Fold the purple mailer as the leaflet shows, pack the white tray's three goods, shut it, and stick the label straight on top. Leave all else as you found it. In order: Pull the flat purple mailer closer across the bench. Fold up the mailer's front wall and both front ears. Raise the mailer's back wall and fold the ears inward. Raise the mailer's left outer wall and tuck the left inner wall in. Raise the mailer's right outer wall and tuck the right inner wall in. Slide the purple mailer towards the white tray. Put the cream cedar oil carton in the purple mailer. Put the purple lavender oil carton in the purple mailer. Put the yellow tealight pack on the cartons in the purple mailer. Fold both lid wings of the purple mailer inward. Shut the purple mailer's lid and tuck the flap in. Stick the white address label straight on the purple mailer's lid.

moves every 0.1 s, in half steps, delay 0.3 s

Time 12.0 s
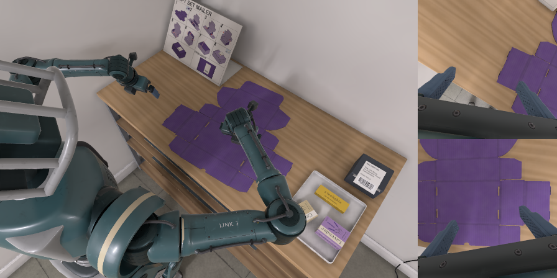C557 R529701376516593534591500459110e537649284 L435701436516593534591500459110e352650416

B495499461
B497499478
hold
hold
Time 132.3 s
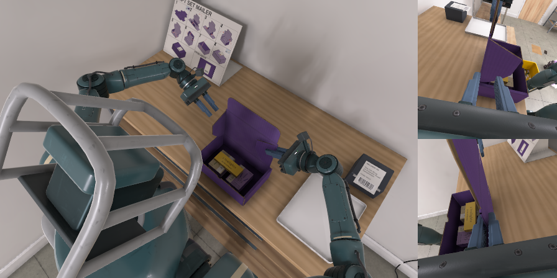C557 R547697368436550558567501574006e574668261 L497697412564550442433499426026e404655402

L577442457515500516500
L579444442513500515500e551452502
L580448436512500513500
L578454432509500510500
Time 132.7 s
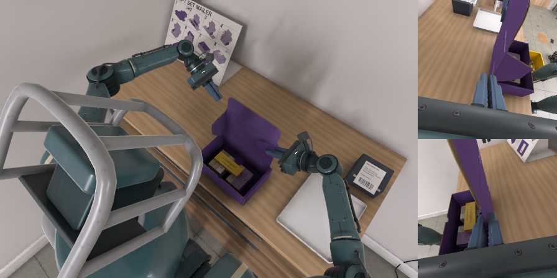C557 R547697368436550558567501574006e574668261 L509686415556565449433500426000e416647404

L576466429507500507500
L573482423e556476490
L573492417
L572498416
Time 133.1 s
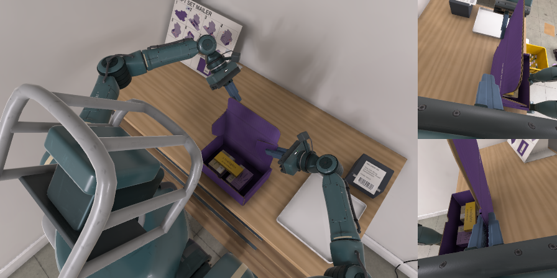C557 R547697368436550558567501574006e574668261 L527675400550574454433499426000e429639403

L572500419
L571500417e566492478
L555500436e552490480
L527500467
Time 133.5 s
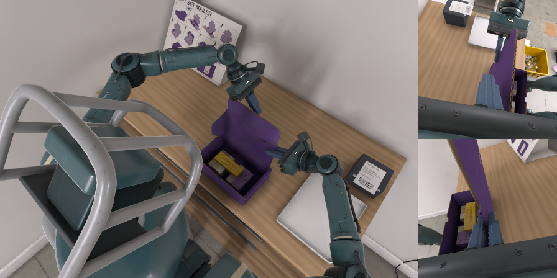C557 R547697368436550558567500574006e574668261 L541674385549574455433500426000e442637400

hold
L499498501
hold
R499500499 L489494491500502500500
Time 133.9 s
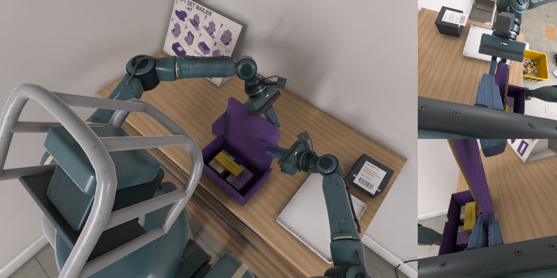C557 R547697368436550558567500574006e574668261 L550674374549574455433500426000e448636397

R496500496503500497500 L469488474500506500500
R492500494507500493500 L454488461
R490500492509500492500 L450498454
R492500491512500489500 L450514451500500500500e455492513
